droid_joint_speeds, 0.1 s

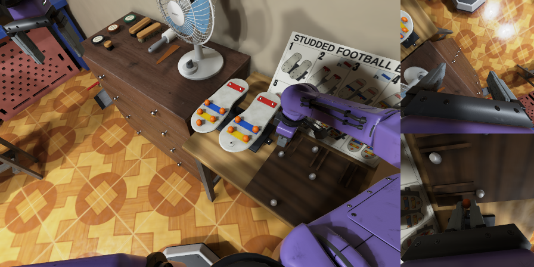R joints 86 74 63 88 -71 -70 -15, 461 -481 48, 1 0 -100, -75 67 -1, 17. L joints 140 -3 23 61 17 -97 51, 589 100 416, 0 0 -100, 0 100 0, 94. Torso joints 811. Base. Camera 111 -238 681, 56 5 -83, -10 -99 -13

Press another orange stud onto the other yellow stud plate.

[0.50, 0.29, 0.10, 0.45, 0.21, -0.74, 0.41, 1.00, -0.01, 0.00, 0.00, -0.01, 0.00, -0.01, 0.00, 0.00, 0.000, 0.000, 0.000, 0.00]
